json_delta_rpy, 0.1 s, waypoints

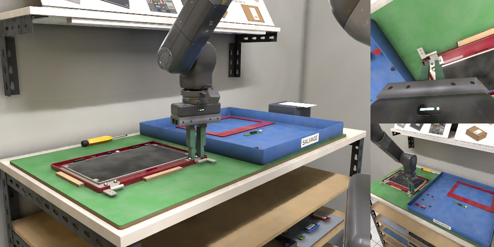R 506 -224 829, 0 0 -100, 61 79 0, 12. Base. Camera 179 532 1064, 42 -89 -20, -91 -42 0

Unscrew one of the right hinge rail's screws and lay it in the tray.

{"arm": {"position": {"x": -0.1, "y": 0.1, "z": 4.7}, "rotation": {"roll": 0.0, "pitch": 0.1, "yaw": -8.8}}, "base": {"forward": -0.4, "left": -0.3, "turn_left": 0.0}}
